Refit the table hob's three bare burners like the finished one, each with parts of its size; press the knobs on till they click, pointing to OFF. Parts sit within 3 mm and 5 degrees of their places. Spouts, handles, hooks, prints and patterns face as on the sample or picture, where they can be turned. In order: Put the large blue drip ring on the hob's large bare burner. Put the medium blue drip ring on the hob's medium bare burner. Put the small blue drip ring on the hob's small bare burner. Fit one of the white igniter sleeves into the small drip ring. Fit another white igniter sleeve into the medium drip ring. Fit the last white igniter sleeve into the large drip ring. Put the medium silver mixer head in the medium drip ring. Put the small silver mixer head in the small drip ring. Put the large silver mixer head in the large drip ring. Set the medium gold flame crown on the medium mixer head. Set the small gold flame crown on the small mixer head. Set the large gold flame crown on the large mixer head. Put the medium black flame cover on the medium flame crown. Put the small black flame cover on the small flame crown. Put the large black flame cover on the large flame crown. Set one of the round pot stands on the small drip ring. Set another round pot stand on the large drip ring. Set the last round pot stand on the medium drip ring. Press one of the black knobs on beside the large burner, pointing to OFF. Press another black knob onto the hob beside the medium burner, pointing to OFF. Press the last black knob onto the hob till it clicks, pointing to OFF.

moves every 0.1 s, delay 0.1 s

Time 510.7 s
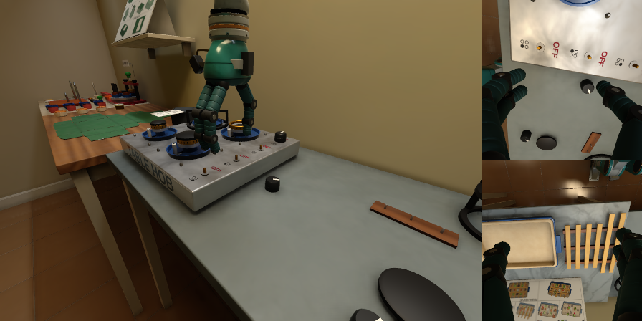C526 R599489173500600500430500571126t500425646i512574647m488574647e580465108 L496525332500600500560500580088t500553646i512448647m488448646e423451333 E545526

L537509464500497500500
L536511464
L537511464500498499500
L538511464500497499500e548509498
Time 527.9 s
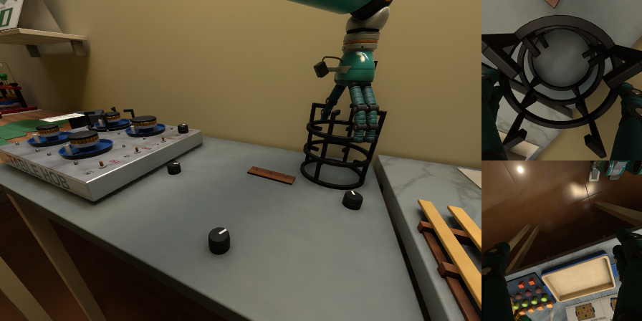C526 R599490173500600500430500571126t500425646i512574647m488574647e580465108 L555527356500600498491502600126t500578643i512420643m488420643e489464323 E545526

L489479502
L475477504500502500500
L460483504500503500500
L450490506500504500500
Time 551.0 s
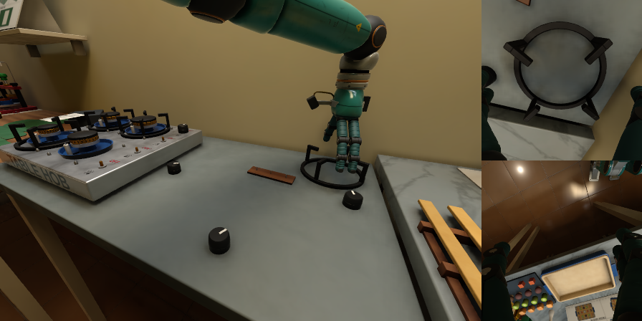C526 R599490173500600500430500571126t500425646i512574647m488574647e580465109 L555545356500600500518500598126t500591636i512410637m488411637e491474321 E545526

L500518501m500501501
L501514500
L500511500
L500507500
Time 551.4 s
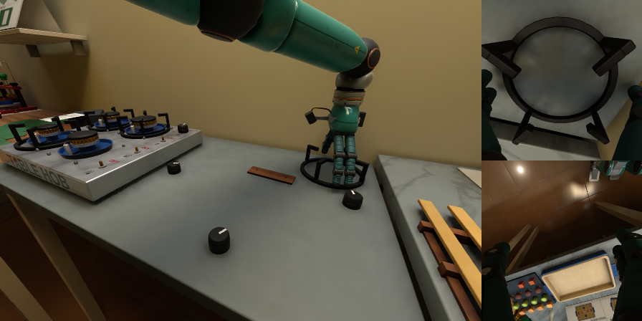C526 R599489173500600500430500571126t500425646i512574647m488574647e580465108 L556553356500600499518501598126t500589637i512413638m488412638e494479318 E545526

L500503500
hold
hold
hold
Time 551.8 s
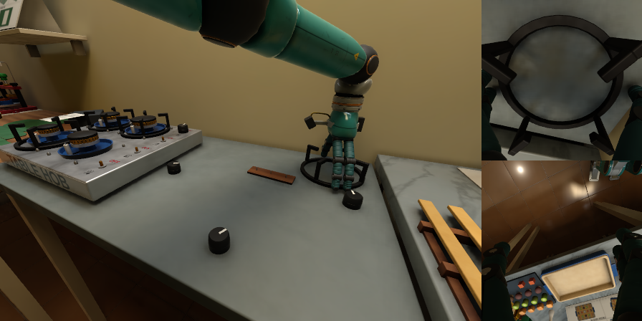C526 R599489173500600500430500571126t500425646i512574647m488574647e580465108 L556555356500600499518501598126t500589637i512413638m488412638e494480317 E545526

Lt500492505i500507505m500508505
Lt500488507i500511507m500512507
Lt500489507i500511507m500511507
Lt500491505i500511505m500502501
Lt500501500i500501500
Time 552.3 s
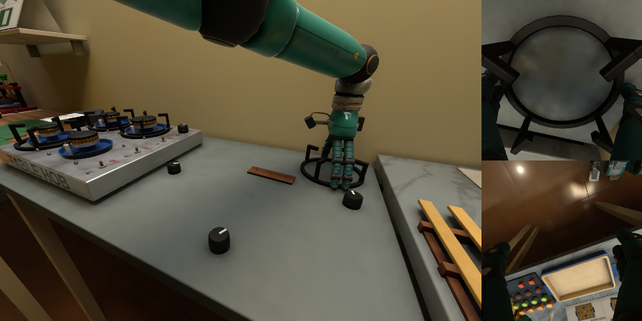C526 R599489173500600500430500571126t500425646i512574647m488574647e580465109 L556554356500600499518501598126t500581642i512420644m488420643e494480317 E545526

L500501500t500493502i500505502m500506502
Lt500485505i500511504m500512505
Lt500482506i500514505m500513505
Lt500482507i500515506m500515506
Li500515506
hold
Lt500482506
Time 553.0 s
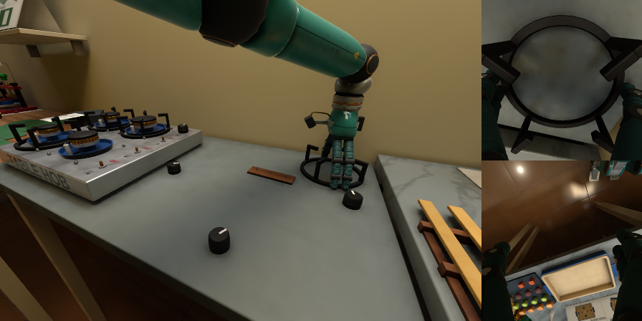C526 R599490173500600500430500571126t500425646i512574647m488574647e580465109 L556554356500600499518501598126t500580642i512422644m488422644e494480317 E545526

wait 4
L495488501500501500500
L488476503500502500500
L475470507500504499500
L461473507500505500500
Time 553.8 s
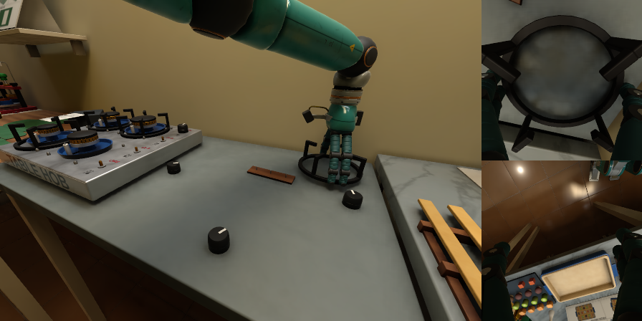C526 R599489173500600500430500571126t500425646i512574647m488574647e580465108 L553549356499600499519501598126t500580642i512422644m488422644e489476322 E545526

L451477509499505500500e445477527
L448480510499506500500
L447482510499506500500
L447484510499506501500
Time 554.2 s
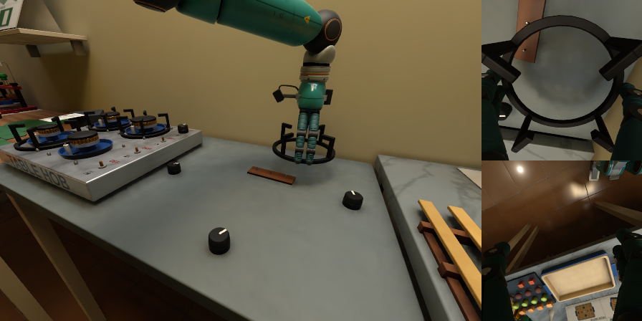C526 R599490173500600501430500571126t500425646i512574647m488574647e580465108 L534539360500600499527501596126t500580642i512422644m488422644e466467333 E545526

L448484511499506501500
L448484510500506500500
L447485510500506500500
L447485511499506501500
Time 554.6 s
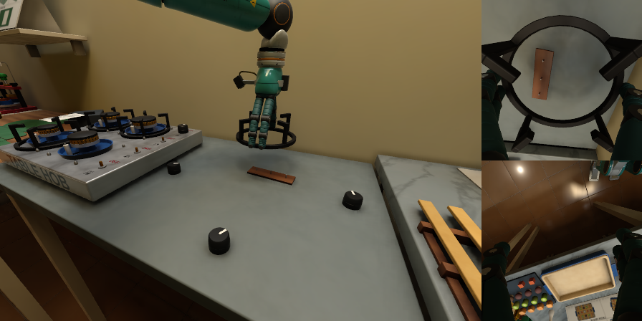C526 R599490173500600500430500571126t500425646i512574647m488574647e580465108 L511533365500600499536501593126t500580642i512422644m488422644e444461336 E545526

L447486511499506501500
L447487510500506500500
L446488510500506500500
L447488511499506500500
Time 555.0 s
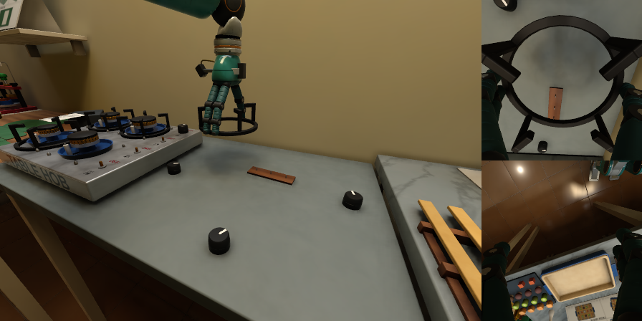C526 R599490173500600500430500571126t500425646i512574647m488574647e580465108 L488527369499600499545501590126t500580642i512422644m488422644e424455334 E545526

L447490511499506500500
L446490511500505501500
L446491510500505501500t500481507i500514505m500514505
L446492510500506500500
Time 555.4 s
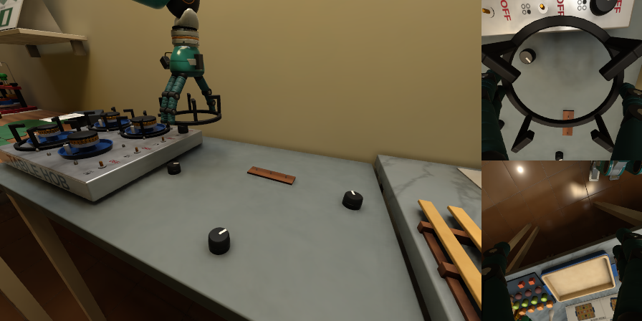C526 R599490173500600500430500571126t500425646i512574647m488574647e580465108 L465523374499600499552501585126t500580642i512422644m488422644e409451327 E545526

L447494511500506500500
L451497510500506501500
L463505508500505501500
L477512504500505500500
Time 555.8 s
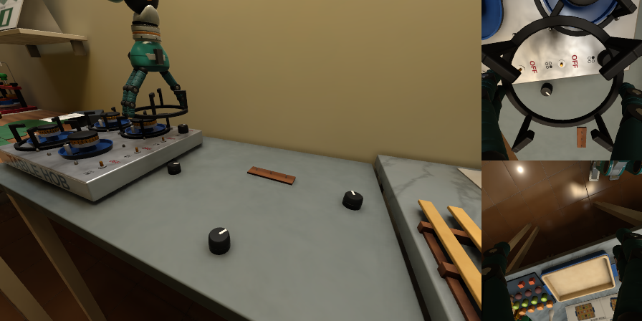C526 R599490173500600501430500571126t500425646i512574647m488574647e580465108 L442520379499600499560501580126t500580643i512422644m488422644e399447320 E545526

L489510502
hold
hold
hold
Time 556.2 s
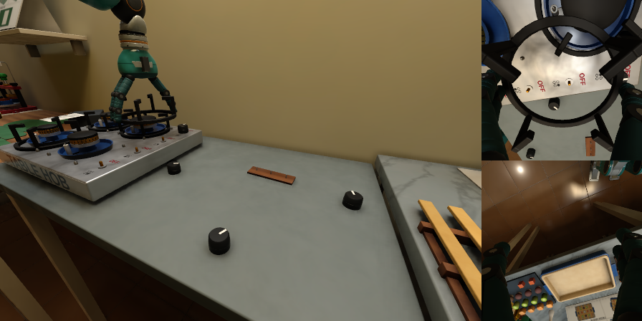C526 R599490173500600500430500571126t500425646i512574647m488574647e580465108 L435524380499600499563502577126t500580643i512422644m488422644e397447319 E545526

hold
B499500501
B495499511
B489497529
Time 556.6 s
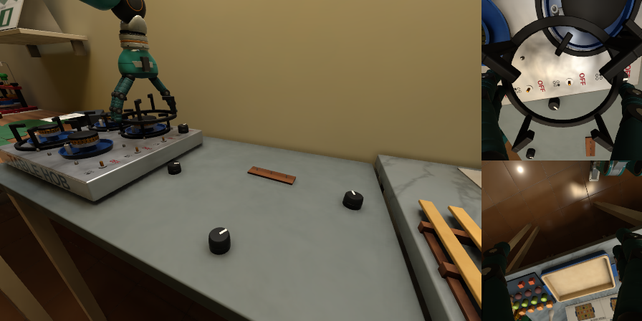C526 R599490173500600500430500571126t500425646i512574647m488574647e580465108 L436524380498600499563502577126t500580643i512422644m488422644e397447320 E545526

B483494545
B480493551
B481494545
B487497530
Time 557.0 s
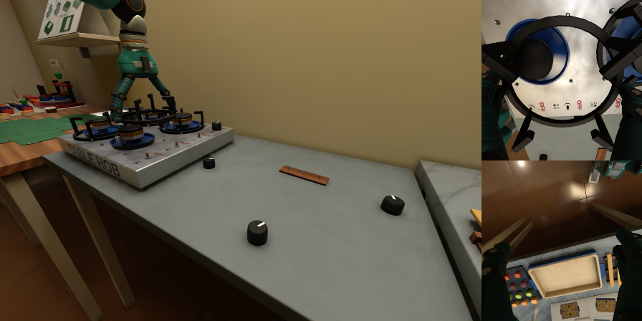C526 R599490173500600500430500571126t500425646i512574647m488574647e579465108 L435524380498600499563501577126t500580643i512422644m488422644e400447322 E545526

B495499512
hold
hold
hold
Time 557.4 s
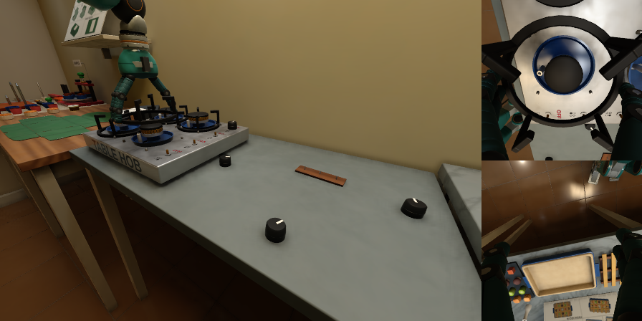C526 R599490173500600500430500571126t500425646i512574647m488574647e580465108 L436524380499600499563501577126t500580643i512422644m488422644e397447319 E545526

hold
hold
hold
hold
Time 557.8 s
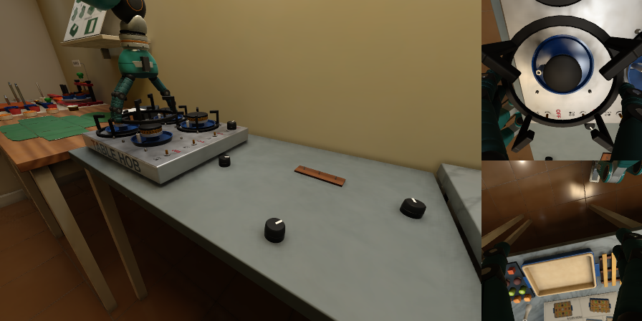C526 R599490173500600500430500571126t500425646i512574647m488574647e580465108 L435524380499600499563501577126t500580643i512422644m488422644e397447319 E545526

hold
hold
L500503500
L500507500
L499509500
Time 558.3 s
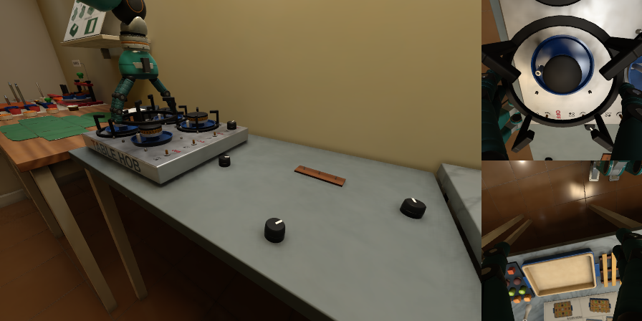C526 R599490173500600500430500571126t500425646i512574647m488574647e580465108 L436525380498600499563501577126t500580643i512422644m488422644e397447320 E545526

L499507500
L500504500
hold
hold
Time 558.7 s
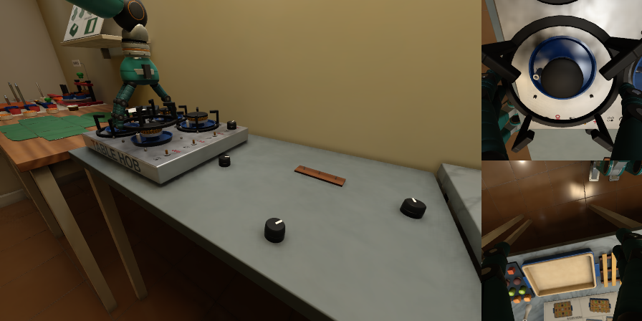C526 R599490173500600500430500571126t500425646i512574647m488574647e580465108 L435528380499600499563501577126t500580643i512422644m488422644e398448320 E545526

hold
L500507500
L499515500
L499519499501500499500
L499517499
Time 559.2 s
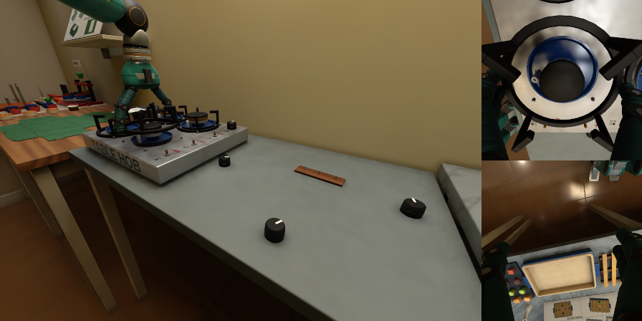C526 R599490173500600500430500571126t500425646i512574647m488574647e580465108 L435532380498600499563502577126t500580643i512422644m488422644e398449321 E545526

L500513500
L500510500
L500508500
L500506500
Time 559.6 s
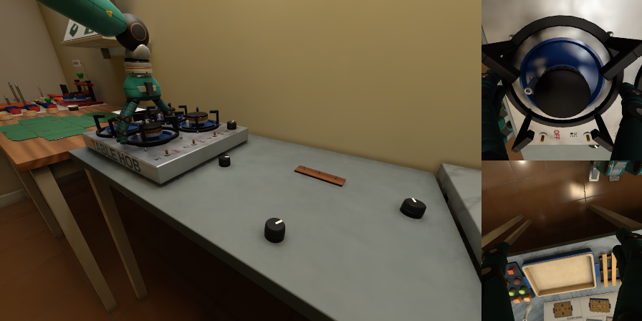C526 R599490173500600500430500571126t500425646i512574647m488574647e580465108 L435538380499600500563500577126t500580643i512422644m488422644e399451322 E545526

L500504500
L500503499
L500502499
hold
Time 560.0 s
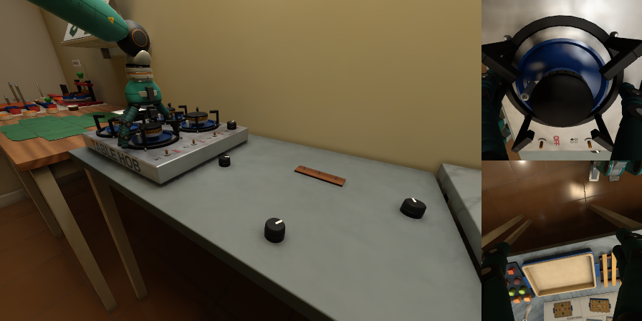C526 R599490173500600500430500571126t500425646i512574647m488574647e580465108 L435541380499600500563500577126t500580643i512422644m488422644e399452322 E545526

hold
Lt500491504i500507503m500507503
Lt500499500i500500501m500500501
L500499500t500501499i500499499m500498499
Lt500503498i500498498m500498498
L500497501t500504498i500497497m500497497
L500495500t500506496i500494496m500494496
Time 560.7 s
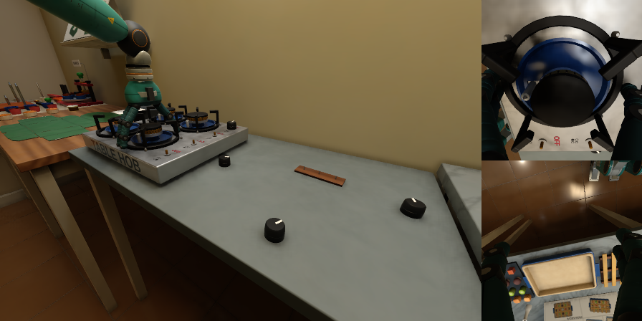C526 R599490173500600500430500571126t500425646i512574647m488574647e580465108 L435541380499600500563500577126t500582641i512419643m488419643e399452322 E545526

L500492500t500504497i500495497m500496497
L500487500m500498499
L500478500i500499500
L500472500t500500501
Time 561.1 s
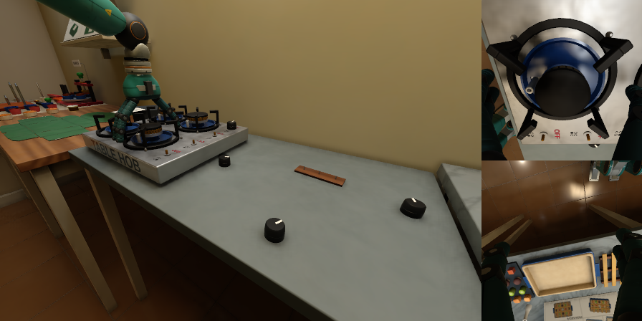C526 R599490173500600500430500571126t500425646i512574647m488574647e580465108 L435536380499600500563500577126t500587638i512415640m488415640e398451321 E545526

L500473500
L501478500i500501500
L501487500t500499500
L500496500
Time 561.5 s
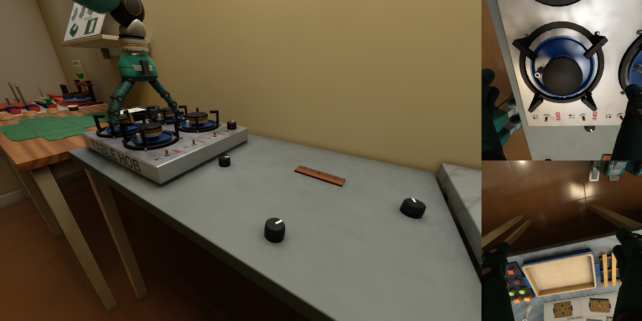C526 R599490173500600500430500571126t500425646i512574647m488574647e580465108 L435525380499600500563500577126t500587639i512415640m488415640e397447319 E545526

hold
hold
L508493497t500496503i500504503m500505503
L518486492t500489507i500512507m500512507
L529486488t500488506i500512506m500512506
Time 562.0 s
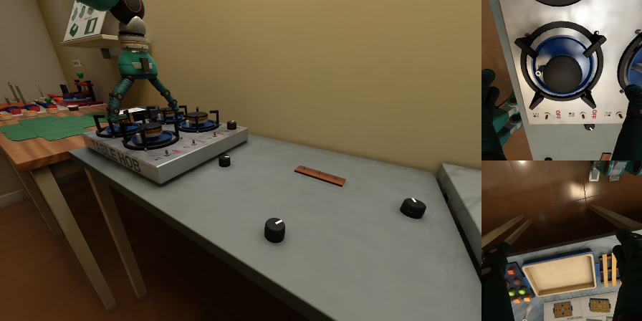C526 R599490173500600500430500571126t500425646i512574647m488574647e580465108 L436524379499600500563500577126t500585639i512416640m488416641e397447319 E545526

L537490484t500488504i500513504m500512504
L542494483t500492501i500511501m500511501
L542498482i500513500m500513500
L543501482t500498500i500512500m500512500
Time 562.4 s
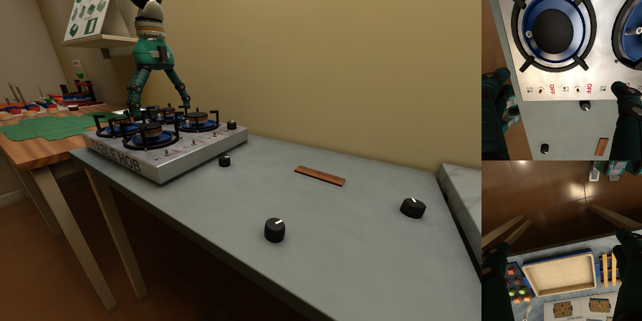C526 R599490173500600500430500571126t500425646i512574647m488574647e580465108 L451519373499600501563500577122t500571646i512432647m488431647e399447321 E545526

L542502482t500495500i500512500m500512500e520504513
L542503482t500490500i500512500m500512500
L543503482t500489500i500512500m500512500
L542505482500501500500t500490500i500512500m500512500
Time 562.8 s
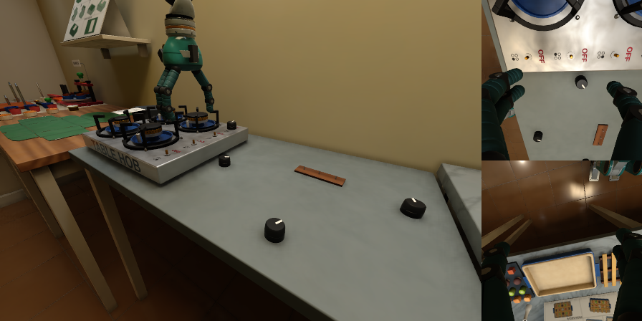C526 R599490173500600500430500571126t500425646i512574647m488574647e580465108 L470520365499600500563500577101t500564646i512447647m488447647e407450326 E545526

L542505482t500491500i500512500m500512500
L542504482t500491500i500512500m500512500
L542504482t500491500i500511500m500512500
L542506482t500490500i500505500m500505500
